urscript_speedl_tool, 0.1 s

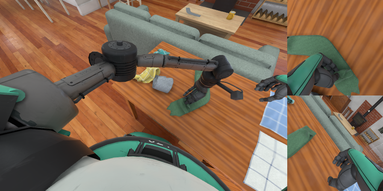R 501 381 202, 0 100 1, 26 -1 97, 40, tips 15 19 124, 21 74 125, 4 74 125, -12 75 121, -28 77 109. L 211 464 201, -60 75 -28, -68 -67 -30, 0, tips 15 -44 122, 20 -59 125, 4 -55 124, -12 -53 122, -28 -54 109. Base. Head 15 55. Camera 1277, -3 88 47, 100 3 0

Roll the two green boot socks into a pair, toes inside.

speedl(in_tool([0.000, 0.000, 0.000, 0.00, 0.00, 0.00]), a=5) # right
rq_move(150) # right
set_thumb([0.000, 0.000, 0.000]) # right
set_index([0.000, 0.000, 0.000]) # right
set_middle([0.000, 0.000, 0.000]) # right
set_ring([0.000, 0.000, 0.000]) # right
set_little([0.000, 0.000, 0.000]) # right
speedl(in_tool([-0.002, -0.030, -0.014, 0.59, -0.02, -0.01]), a=5) # left
rq_move(255) # left
set_thumb([-0.008, 0.028, 0.020]) # left
set_index([0.010, -0.022, 0.010]) # left
set_middle([0.000, 0.000, 0.000]) # left
set_ring([0.000, 0.000, 0.000]) # left
set_little([-0.001, -0.020, 0.000]) # left
set_base([0.000, 0.000, 0.00])
set_head([0.00, 0.00])
